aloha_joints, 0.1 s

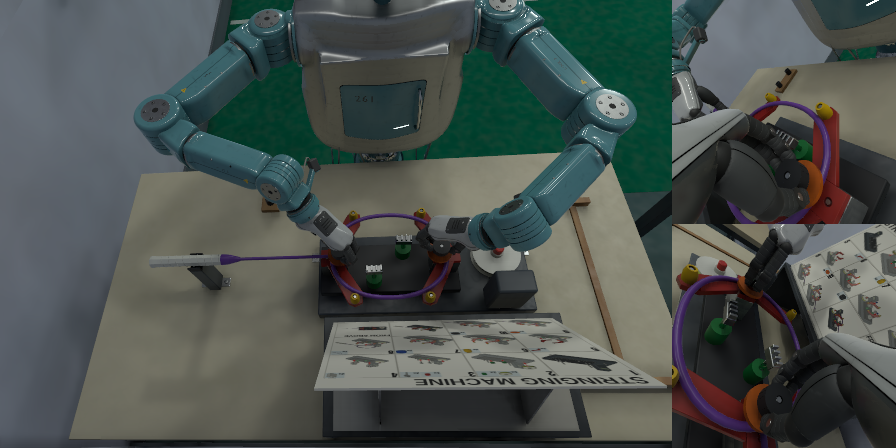R joints 98 47 -89 112 78 -55 18, 507 -113 180, 0 -1 -100, 63 77 -1, 28, tips 14 25 124, 24 68 125, 6 68 125. L joints 94 33 -81 80 118 -79 -68, 508 106 180, 0 -1 -100, 39 92 0, 29, tips 16 -26 124, 24 -69 125, 6 -69 125. Torso joints 247. Base. Camera 868 -49 972, -47 -8 -88, 0 100 -9
[1.634, 0.572, -1.419, 1.401, 2.057, -1.379, -1.194, 0.30, 0.016, -0.026, 0.124, 0.024, -0.069, 0.125, 0.006, -0.069, 0.125, 1.719, 0.822, -1.562, 1.959, 1.358, -0.953, 0.313, 0.30, 0.014, 0.025, 0.124, 0.024, 0.068, 0.125, 0.006, 0.068, 0.125, 0.247, 0.000, 0.000, 0.000]

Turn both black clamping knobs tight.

[1.663, 0.398, -1.451, 1.155, 2.106, -1.665, -1.623, 0.14, 0.015, -0.042, 0.120, 0.023, -0.063, 0.124, 0.006, -0.060, 0.122, 1.649, 0.767, -1.492, 2.075, 1.009, -1.210, 0.939, 0.14, 0.017, 0.041, 0.120, 0.023, 0.061, 0.123, 0.006, 0.062, 0.123, 0.249, 0.000, 0.000, 0.000]
